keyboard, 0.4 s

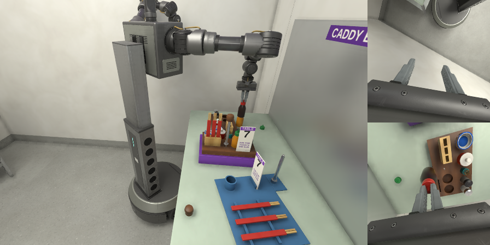R 391 459 1054, 0 100 -1, -100 0 10, 10. L -69 222 1544, 0 100 0, -98 0 -19, 60. Base. Camera 1507, 0 51 86, 100 0 0

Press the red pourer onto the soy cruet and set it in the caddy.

R> a39 f33 w88 x10
